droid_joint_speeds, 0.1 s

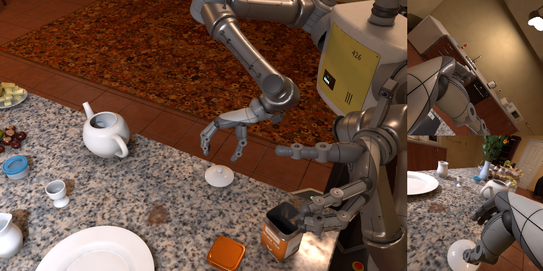R joints 104 22 -89 113 -127 97 -31, 525 85 98, 33 23 -92, 86 -48 19, 61, tips 12 12 134, 25 90 135, 6 90 135, -11 91 131. L joints 27 44 13 143 2 -94 123, 546 457 404, 98 -19 0, -19 -98 1, 104, tips 9 10 133, 25 -112 135, 7 -113 135, -11 -113 131. Torso joints 705. Camera 758 734 764, -21 -73 -66, -96 28 -1

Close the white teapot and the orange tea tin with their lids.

[-0.01, -0.02, -0.01, -0.02, -0.02, 0.00, 0.00, 0.41, 0.000, 0.000, 0.000, 0.000, 0.000, 0.000, 0.000, 0.000, 0.000, 0.000, 0.000, 0.000, 0.00, 0.00, 0.01, 0.00, 0.00, 0.01, 0.00, 0.00, 0.000, 0.000, 0.000, 0.000, 0.000, 0.000, 0.000, 0.000, 0.000, 0.000, 0.000, 0.000, -0.001]
